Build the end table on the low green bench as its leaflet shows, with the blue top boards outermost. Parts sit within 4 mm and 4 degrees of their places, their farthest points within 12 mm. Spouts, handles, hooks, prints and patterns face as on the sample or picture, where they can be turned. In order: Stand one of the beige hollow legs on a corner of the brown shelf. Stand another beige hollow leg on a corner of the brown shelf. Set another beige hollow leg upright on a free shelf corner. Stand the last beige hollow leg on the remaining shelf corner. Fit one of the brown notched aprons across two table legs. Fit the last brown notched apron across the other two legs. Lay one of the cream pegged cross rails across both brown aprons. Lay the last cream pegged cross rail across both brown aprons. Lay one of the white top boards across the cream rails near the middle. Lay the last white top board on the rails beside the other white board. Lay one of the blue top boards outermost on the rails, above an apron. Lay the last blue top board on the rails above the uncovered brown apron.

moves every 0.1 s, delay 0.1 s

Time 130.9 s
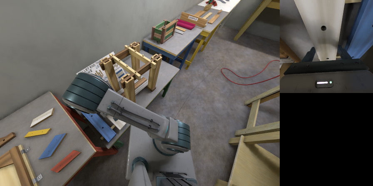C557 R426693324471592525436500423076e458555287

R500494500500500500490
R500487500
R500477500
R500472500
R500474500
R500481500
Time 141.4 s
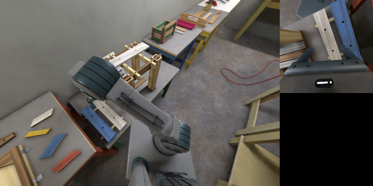C557 R424661328522596482419508442098e465550295

R499548498492485499500
R501535499494488500500
R502522499496492500500
R502509500498496500500
R500503500
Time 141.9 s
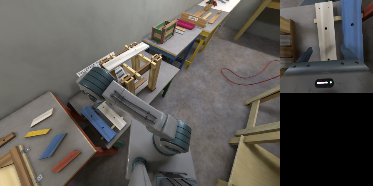C557 R424682327529593476436501423098e457566303

hold
hold
R501507498
R502515496500500501500
R503524494
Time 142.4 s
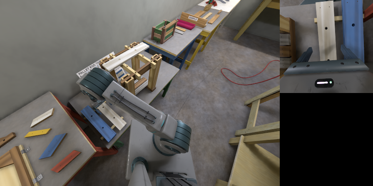C557 R424684326530593476436501423098e456567303

R504527494500501501500
R504525494
R503518497
R502510499
hold
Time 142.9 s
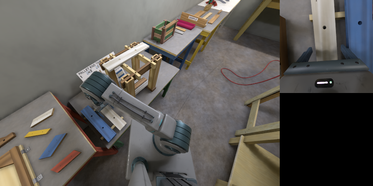C557 R426695324529593476435500424098e454573305

hold
R500499500500500500460
R500499500500500500460
R500500500500500500460
R500500500500500500490
